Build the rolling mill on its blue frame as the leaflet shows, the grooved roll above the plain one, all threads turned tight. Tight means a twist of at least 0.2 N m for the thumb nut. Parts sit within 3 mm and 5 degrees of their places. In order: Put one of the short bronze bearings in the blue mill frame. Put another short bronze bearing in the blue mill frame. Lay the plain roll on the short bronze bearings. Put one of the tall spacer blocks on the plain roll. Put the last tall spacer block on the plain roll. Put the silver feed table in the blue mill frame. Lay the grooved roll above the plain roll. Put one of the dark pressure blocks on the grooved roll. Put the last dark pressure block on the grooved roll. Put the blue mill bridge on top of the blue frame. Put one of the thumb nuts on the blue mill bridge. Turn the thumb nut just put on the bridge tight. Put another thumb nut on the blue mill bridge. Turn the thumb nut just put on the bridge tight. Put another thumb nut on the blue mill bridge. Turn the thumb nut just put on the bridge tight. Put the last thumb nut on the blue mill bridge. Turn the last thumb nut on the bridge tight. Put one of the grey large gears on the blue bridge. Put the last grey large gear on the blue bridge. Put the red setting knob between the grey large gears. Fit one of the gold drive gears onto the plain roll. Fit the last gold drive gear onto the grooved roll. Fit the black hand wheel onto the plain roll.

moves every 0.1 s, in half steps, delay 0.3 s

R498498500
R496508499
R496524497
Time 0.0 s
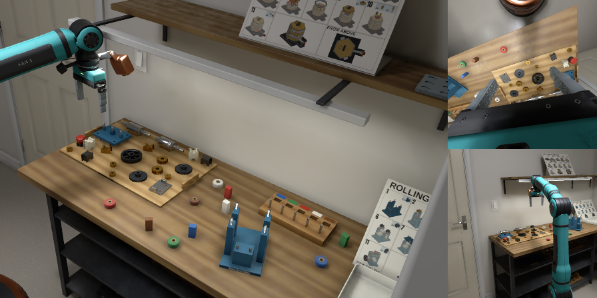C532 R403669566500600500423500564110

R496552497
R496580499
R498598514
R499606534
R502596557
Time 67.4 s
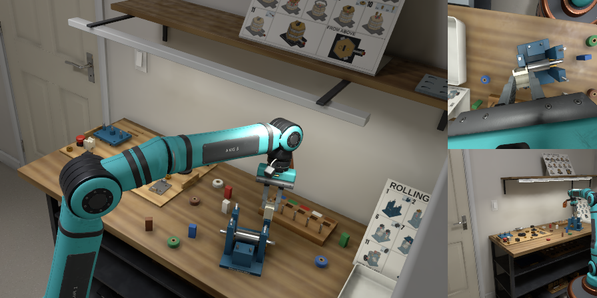C532 R551708496494597475402500522027

hold
R496498501
R493498503
hold
hold
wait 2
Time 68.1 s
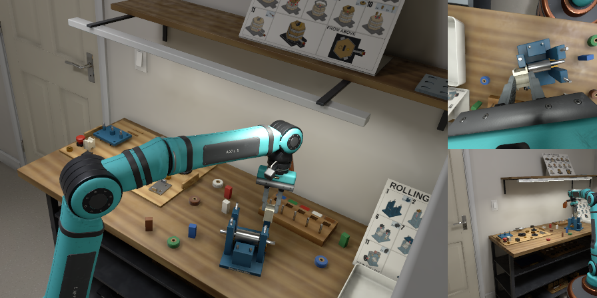C532 R551709496494596474402500522027

R498510500
R498522500500502498500
R498532500
R498534502
R496530501
R496526499
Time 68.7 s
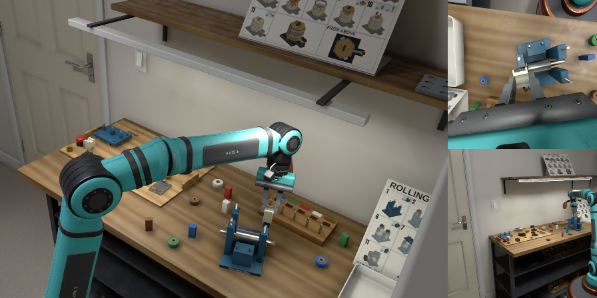C532 R551712496494596474403500523027

R498528500
R500536498
R500548500
R500556500
R498562500
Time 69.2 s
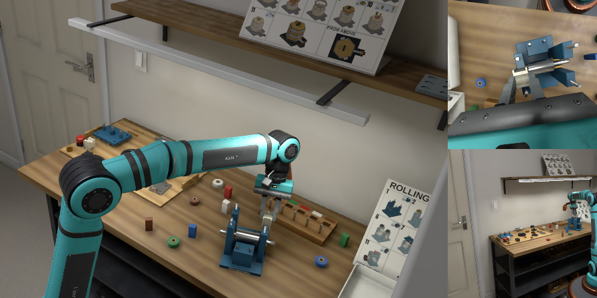C532 R551718496494597475403500523027

R498562500
R498552500
R498536500
R498520500
hold
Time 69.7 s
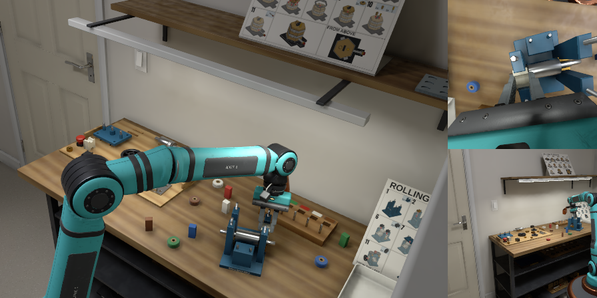C532 R551730496494597475403500523027

hold
hold
R498500500500500500510
R498500500500500500509
hold
hold
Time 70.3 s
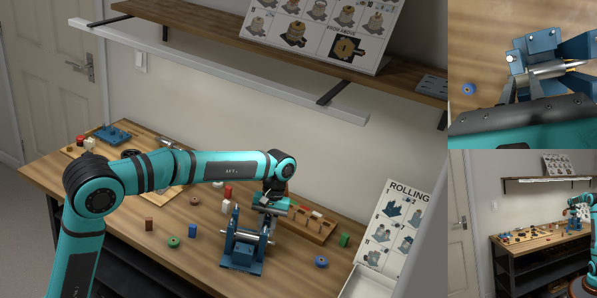C532 R551734496494597475403500523027

R498484498
R498466500
R498440500
R498412500
R487396508
